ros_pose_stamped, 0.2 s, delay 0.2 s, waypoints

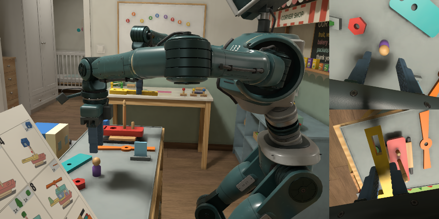R 453 -51 196, 1 -1 -100, -10 99 -1, 21. L 498 295 101, -1 0 -100, 8 -100 0, 46. Base. Camera 229 1005 391, 11 -96 -24, -99 -13 3
right_pose: {position: {x: 0.4530, y: -0.0511, z: 0.1956}, orientation: {x: -0.051, y: 0.999, z: -0.004, w: 0.006}}
right_gripper: {position: 0.0211}
left_pose: {position: {x: 0.4983, y: 0.2951, z: 0.1014}, orientation: {x: -0.999, y: -0.041, z: 0.004, w: 0.001}}
left_gripper: {position: 0.0458}
base: {forward: 0.0000, left: 0.0000, turn_left: 0.000}

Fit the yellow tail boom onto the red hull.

right_pose: {position: {x: 0.4101, y: -0.0186, z: 0.1909}, orientation: {x: -0.051, y: 0.999, z: -0.004, w: 0.005}}
right_gripper: {position: 0.0000}
left_pose: {position: {x: 0.4988, y: 0.2949, z: 0.1017}, orientation: {x: -0.999, y: -0.041, z: 0.004, w: 0.001}}
